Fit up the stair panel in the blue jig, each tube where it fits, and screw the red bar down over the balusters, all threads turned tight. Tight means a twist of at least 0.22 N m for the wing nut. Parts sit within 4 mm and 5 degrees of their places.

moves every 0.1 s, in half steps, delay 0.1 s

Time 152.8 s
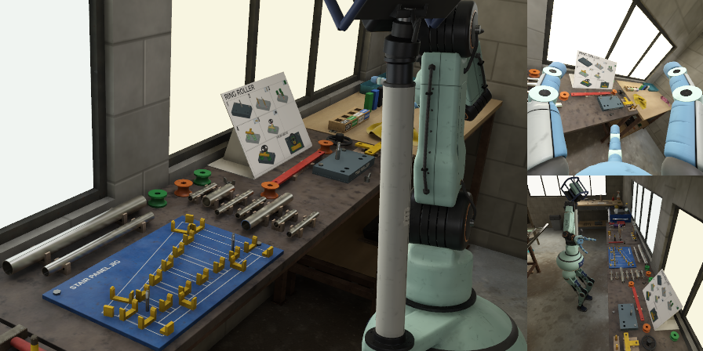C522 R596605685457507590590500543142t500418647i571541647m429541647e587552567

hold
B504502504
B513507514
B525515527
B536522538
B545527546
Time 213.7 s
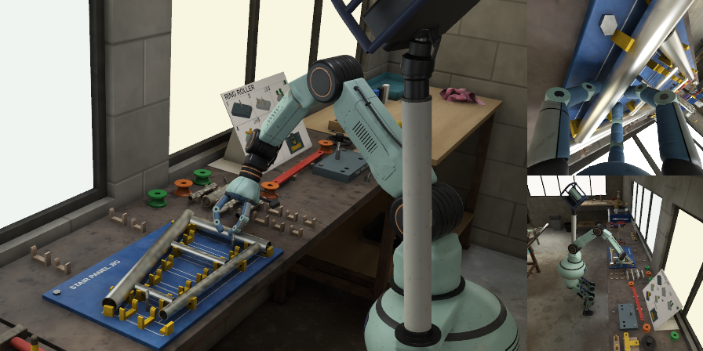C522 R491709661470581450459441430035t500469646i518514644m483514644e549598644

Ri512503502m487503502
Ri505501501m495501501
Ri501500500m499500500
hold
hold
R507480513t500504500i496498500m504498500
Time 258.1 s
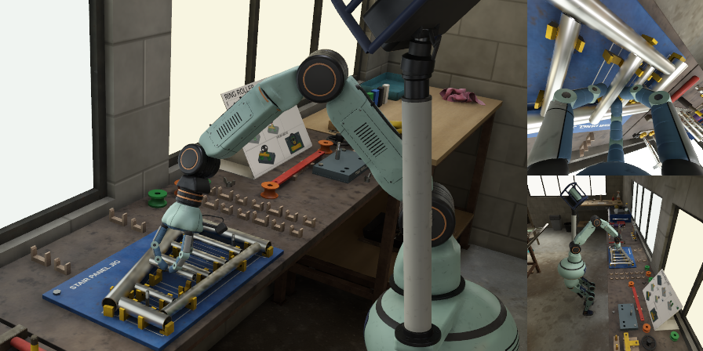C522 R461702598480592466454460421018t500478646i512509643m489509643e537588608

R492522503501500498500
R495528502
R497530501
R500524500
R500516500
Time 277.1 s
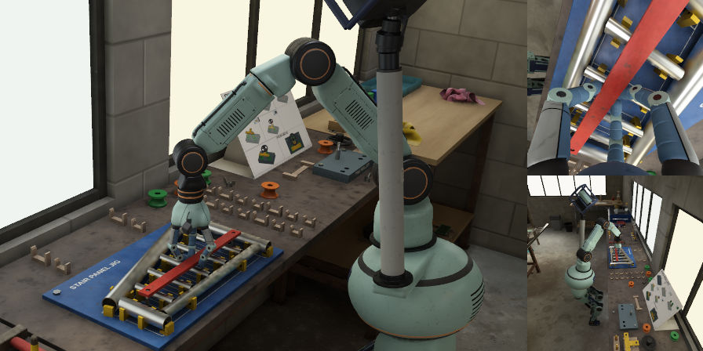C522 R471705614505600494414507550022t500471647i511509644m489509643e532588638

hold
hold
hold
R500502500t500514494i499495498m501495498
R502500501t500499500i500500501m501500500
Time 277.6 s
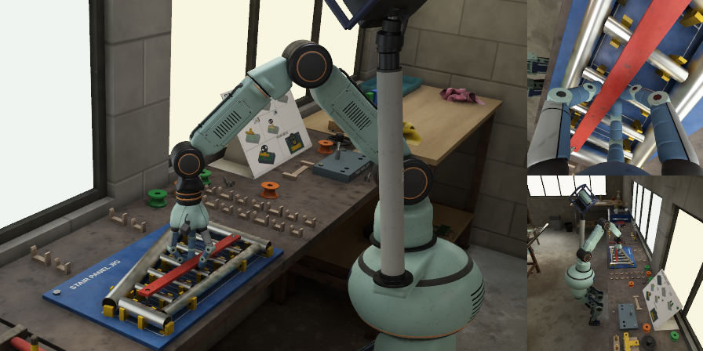C522 R471706615506599492414510550022t500471647i511509643m489509643e530589638

R502498501t500498500i502501500m498501500
Rt500496500i504502500m496501500
Rt500495499i512505501m487505501
Rt500495499i516506502m484507502
Rt500499500i512505503m488505503
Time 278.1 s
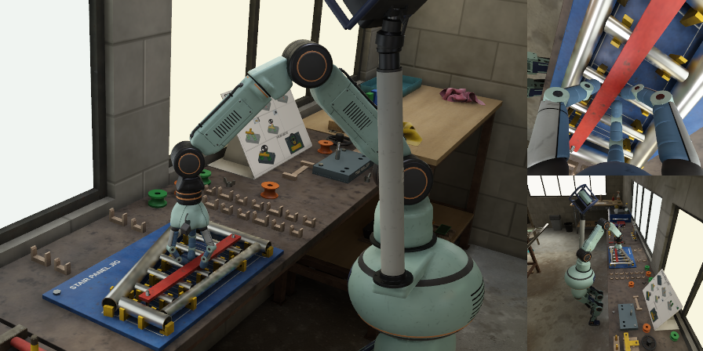C522 R471706615507599492414510550031t500466647i515511643m485511643e530589638

Rt500504500
hold
Ri501500501
Rm499500500
Ri501500500
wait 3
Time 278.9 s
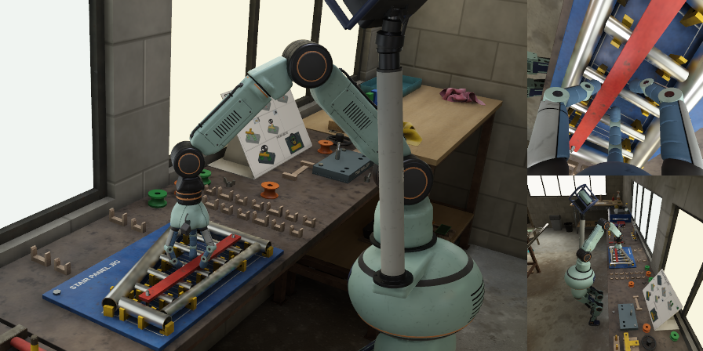C522 R471706615507599492414510550048t500468647i528516646m472516646e530589638

R500502500
hold
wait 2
R496474503t500502499i498498499m502499499
R495446509t500509497i489494496m511494496
R502428528t500516495i480489492m519489492
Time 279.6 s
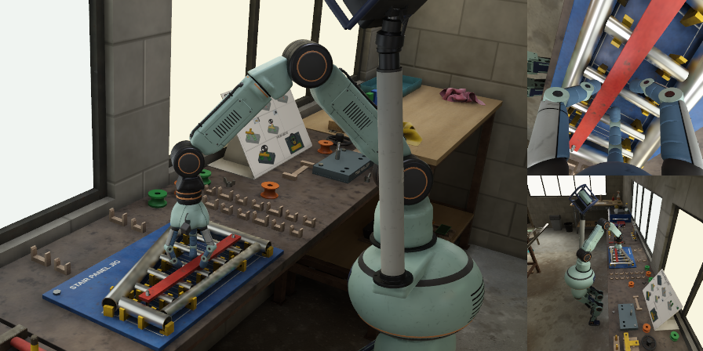C522 R471704615507599492414510550047t500468646i527516646m473516646e531588638

R511424548t500519492i476486488m524486488
R522436572502502501500t500497502i503501502m497501502
R530456592t500489505i514508507m487507507
R536474601
R540486601t500495502
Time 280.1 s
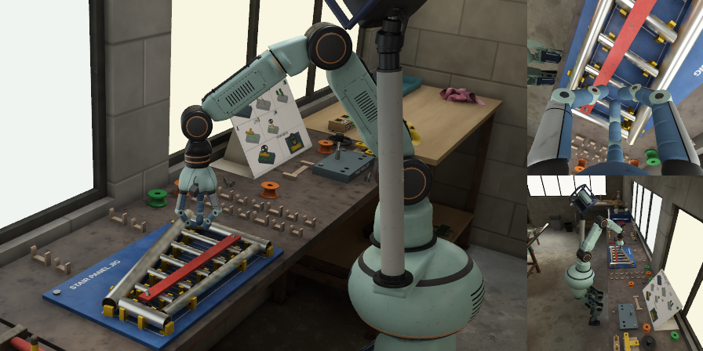C522 R475687630505600492414509551024t500477644i516509643m484509643e543579646

R540494601i503502501m497502501
R540498601503502499500
R540500601
R540500601504502502500
R541500604
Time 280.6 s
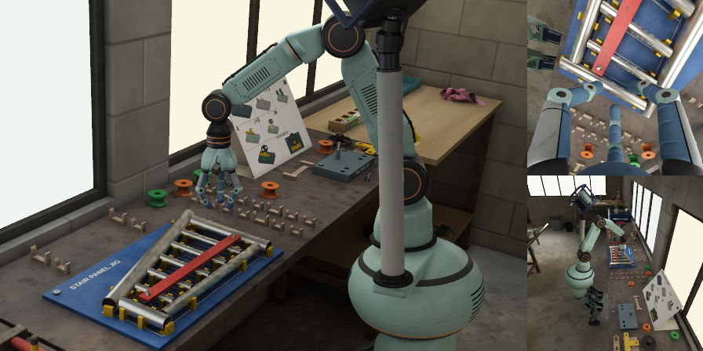C522 R486686658506600493415509551040t500472646i524514646m476514646e552574655

R540500601
R539500603
R540500601
R541500600504502502500
R545500601
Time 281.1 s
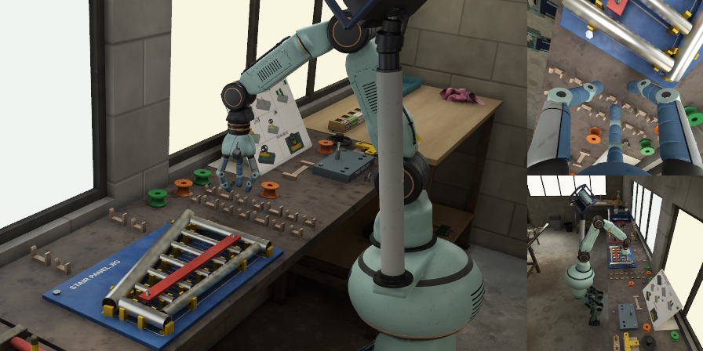C522 R497685686505600493415507552040t500472646i524514646m476514646e558572662

R548502599
R552502596503502499500
R557500594
R562500590
R566500586504502502500
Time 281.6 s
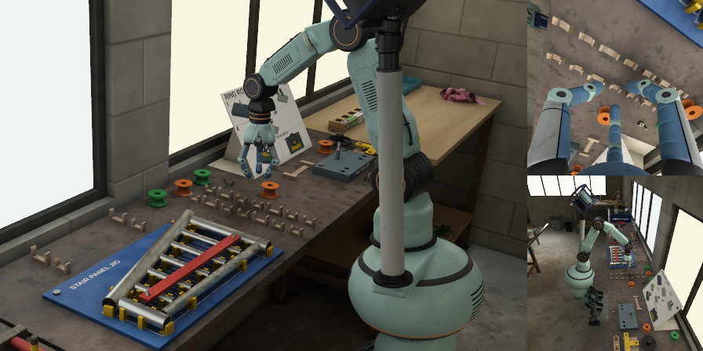C522 R511686713504600495416506553040t500472646i524514646m476514646e561573670

R570500583
R574500578
R578502576503500499500
R583500574
R584500572502502501500
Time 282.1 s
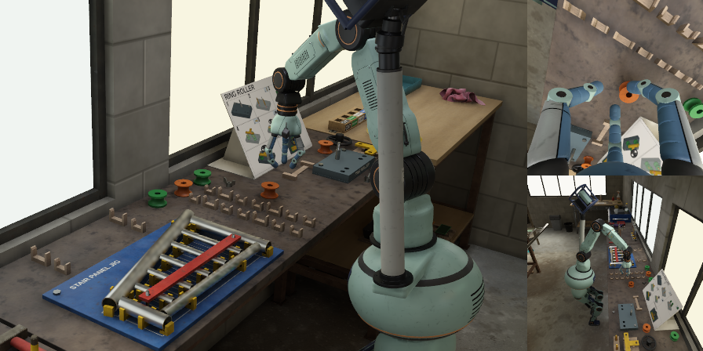C522 R531686735502600496416504554040t500472646i524514646m476514646e566574677

R585500571502502501500
R585500571503502499500
R584500568503502499500
R584502568
R585500571503500499500
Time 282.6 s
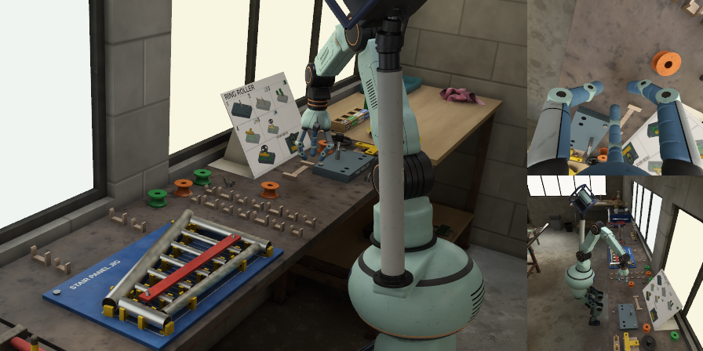C522 R554685754501600497417503556040t500472646i524514646m476514646e572576686

R585500571504502500500
R586502569
R584502568
R586506569502500501500
R586510569
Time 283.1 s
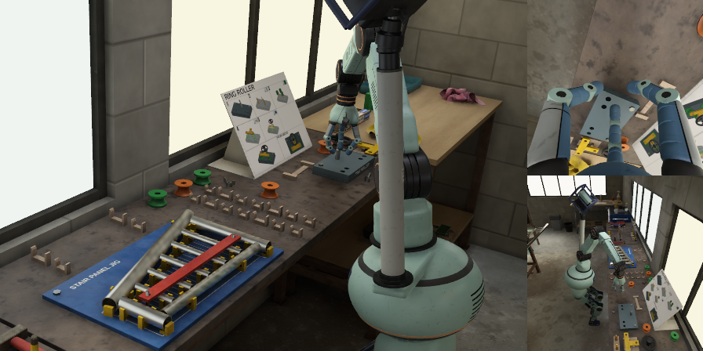C522 R577686773501600498417502556040t500472646i524514646m476514646e580582698

R583520567
R579532565503502499500
R560548549
R540562532
R521562515
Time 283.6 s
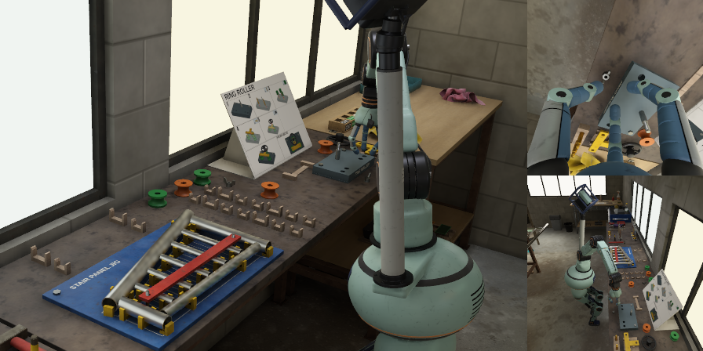C522 R599693790500600499418501557040t500472646i524514646m476514646e590593713

R504550505
R498528499
R498508499502500501500
hold
hold
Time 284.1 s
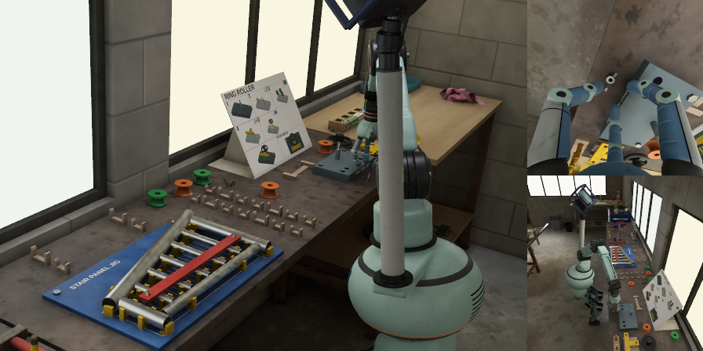C522 R601703792500600500418500557040t500472646i524514647m476514646e591599718

R507518499
R513538497
R508548497500502500500
R504550497
R501540498
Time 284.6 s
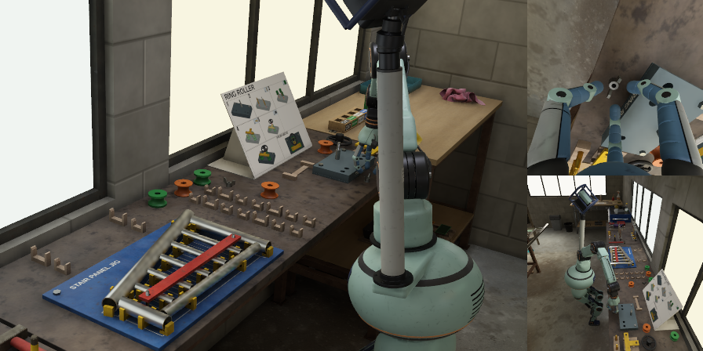C522 R603710792500600500418500558040t500472646i524514646m476514646e592601720

R500528500
R500514500
hold
hold
Rt500505500i496498500m504498500
hold
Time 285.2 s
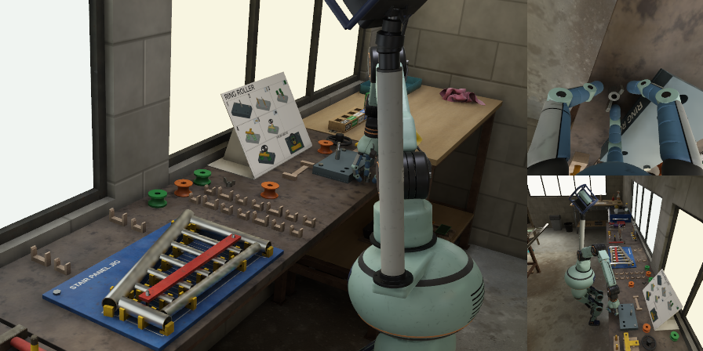C522 R603716792500600500418500558040t500472646i524514647m476514646e592605722

Rt500505500i496497500m504498500
Rt500505500i496497500m504498500
Rt500505500i496497500m504498500
Rt500505500i496498500m504498500
Rt500505500i495498500m504498500
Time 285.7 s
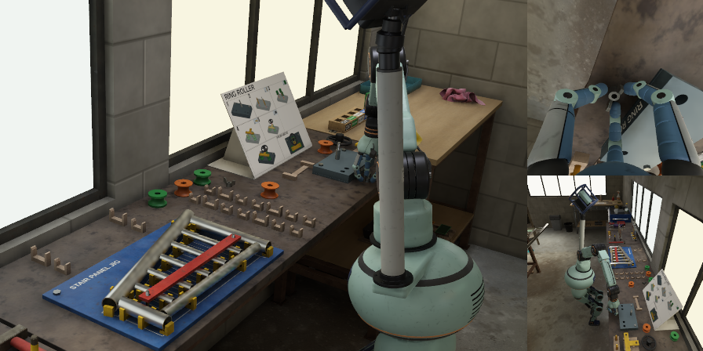C522 R603716792500600500418500558026t500480646i519510647m481511647e592605722

Rt500505500i496498500m504498500
Rt500505500i496497500m504497500
Rt500499500i500499500m504497500
Rm505497500
Rm505496499
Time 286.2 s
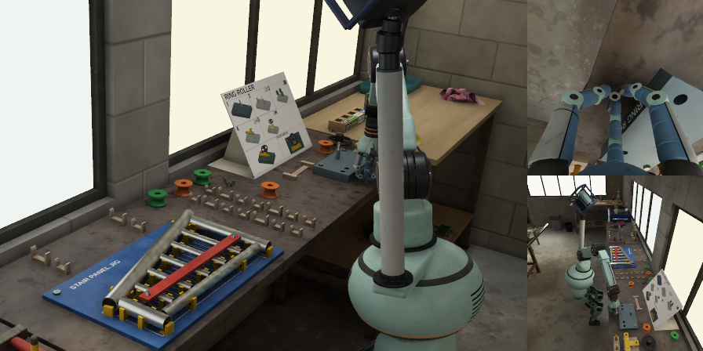C522 R603716792500600500418500558017t500484647i515509647m486509647e592604722

Rt500506498i495497498m503497498
Rt500510496i490495495m506496495
Rt500509497i492495496m504497497
Rt500508497i493494496m505496497
Rt500508497i493493496m506495497
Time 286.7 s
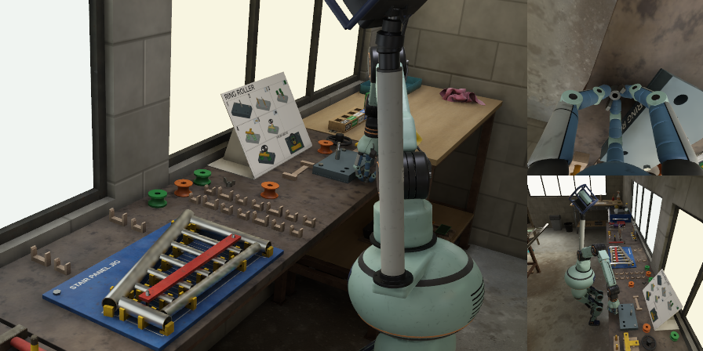C522 R603716792500600500418500558013t500485647i513509646m489507646e593605722

Ri493492496
Rm506495496
R500498500t500509496
R500480500i492492495m506495496
R500454500i492491495
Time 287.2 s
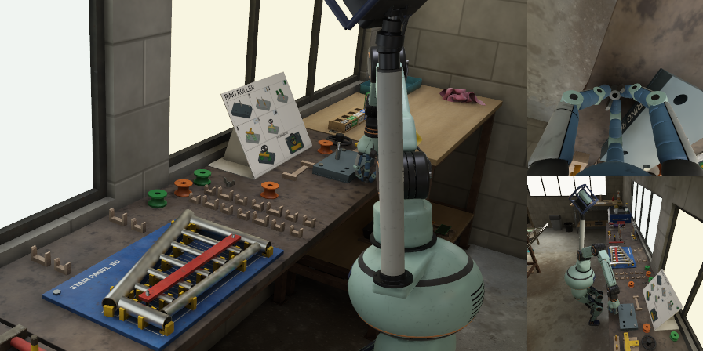C522 R603716792500600500418500558013t500485647i513508646m489507646e592604722

R496428498500496500500
R488408492500492500500t500510495m506495496
R470406480500492500500i491491494
R450416466500490500500m506494496
R432436454498490499500t500511495i490490493m507494496
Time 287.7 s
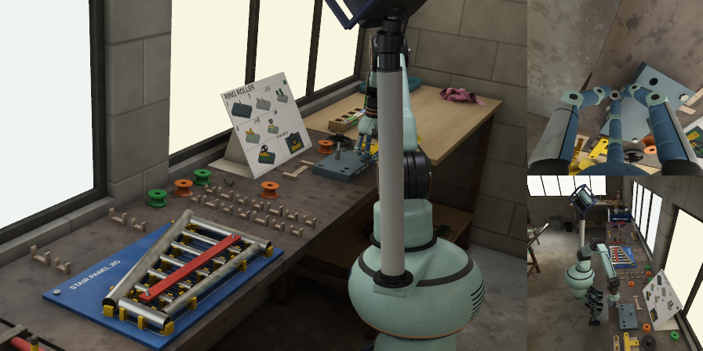C522 R600697789500600501416500554013t500485647i513508646m489507645e590594714

R420456446498490499500m508493496
R414474440499488502500i490489494
R412486439499488502500
R410494438498488499500
R409498436498488499500
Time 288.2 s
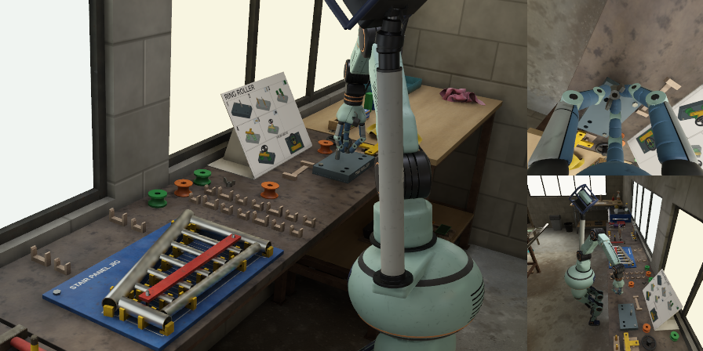C522 R579686775500600501411500545012t500484647i513507646m490506646e581582699

R408498435499488502500
R411498437499486502500
R410500438499486502500i490489493m506494496
R410500438499488502500
R411500432500486500500
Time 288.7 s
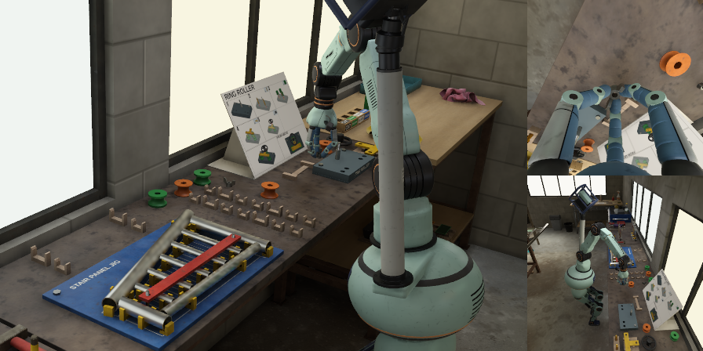C522 R554686757500600501406500534012t500484647i513507647m490506646e572576687

R417498430498486499500
R419500425497486501500
R424500421499488502500
R429500414499488502500
R435498413499486502500
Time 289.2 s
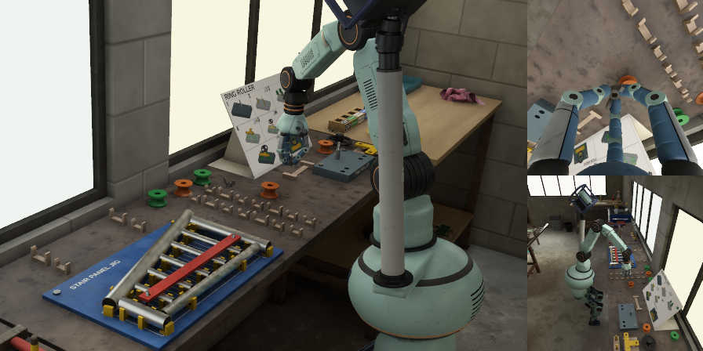C522 R531686737501600501402500522012t500484647i513507647m490506646e567573677

R441498409499486502500
R445500405498486499500t500512494m505494496
R453500402498488499500
R459500400499488502500
R463498396499488502500
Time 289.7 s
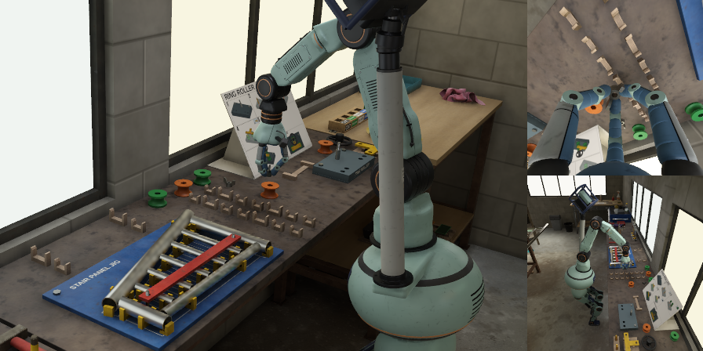C522 R515686712501600501400501509013t500484647i513507647m489506646e565570666

R466498395497486501500
R464500394497486501500
R465500397498488499500i490488493m504494497
R466500395498488499500
R464502394497490501500
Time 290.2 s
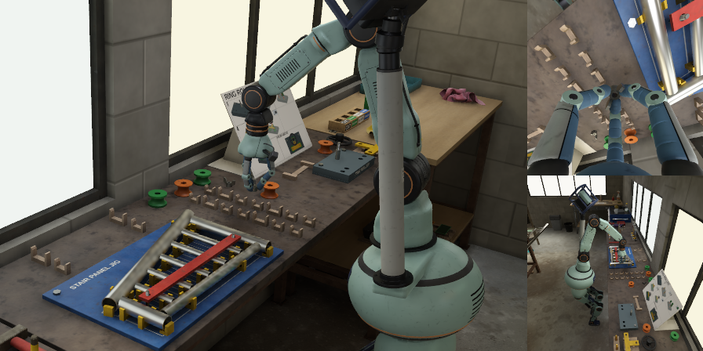C522 R505685684500600501400500497013t500484647i513507646m489506646e566568658

R464506394497490501500
R465508397498490499500
R470514408500490500500
R476522425499492502500
R483530453497496501500
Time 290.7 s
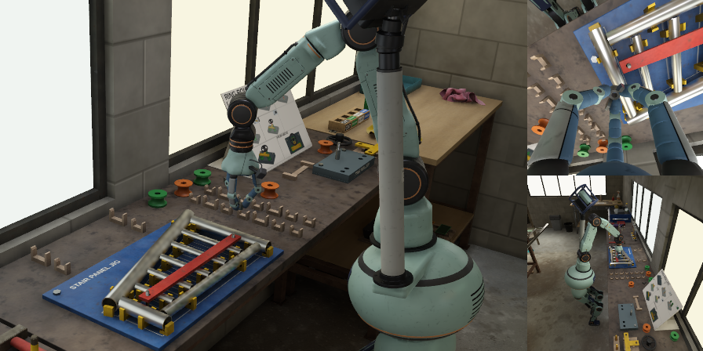C522 R496687656501600501401501487013t500484647i513507646m489506646e561569653

R491534478497498501500
R496524494
hold
hold
hold
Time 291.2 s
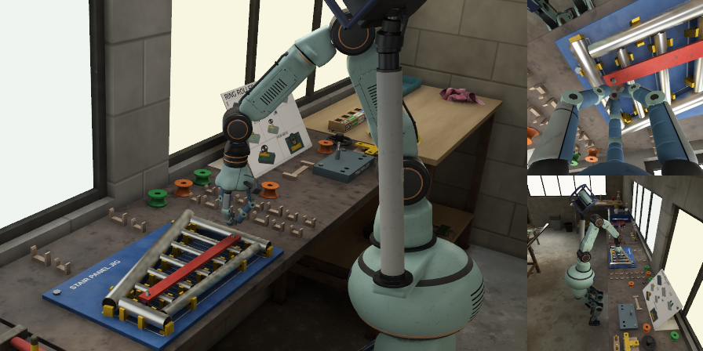C522 R494694649500600500401500485013t500484647i513507646m489506646e556571651

R501514503495500493500
R503528504488500487500
R501530503491500491500
R500522500
R500516500
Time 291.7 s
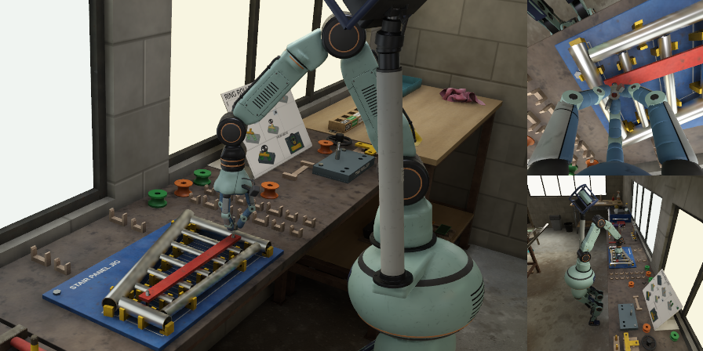C522 R494698650506600495401505485013t500484647i513507646m489506646e551574653

R502514501
R500512500
R500508500500504500500
R500506500500524500500
R502506501500548500500
